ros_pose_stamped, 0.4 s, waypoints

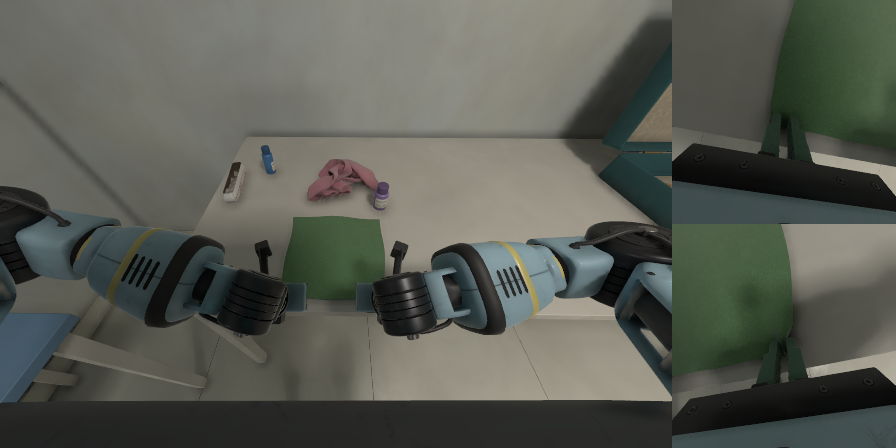R 405 -95 18, 44 -2 -90, -3 -100 1, 10. L 406 108 18, 43 -2 -90, -1 -100 1, 11. Base. Head 0 49. Camera 194 0 501, 66 0 -75, 0 -100 0
right_pose: {position: {x: 0.4054, y: -0.0948, z: 0.0180}, orientation: {x: 0.974, y: -0.011, z: 0.226, w: 0.008}}
right_gripper: {position: 0.0105}
left_pose: {position: {x: 0.4063, y: 0.1082, z: 0.0182}, orientation: {x: 0.975, y: -0.006, z: 0.223, w: 0.007}}
left_gripper: {position: 0.0107}
base: {forward: 0.0000, left: 0.0000, turn_left: 0.000}
head: {pan: -0.001, tilt: 0.852}

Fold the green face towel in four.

right_pose: {position: {x: 0.4060, y: -0.0916, z: 0.0150}, orientation: {x: 0.974, y: -0.011, z: 0.226, w: 0.008}}
right_gripper: {position: 0.0064}
left_pose: {position: {x: 0.4063, y: 0.1052, z: 0.0155}, orientation: {x: 0.975, y: -0.006, z: 0.223, w: 0.006}}
left_gripper: {position: 0.0056}
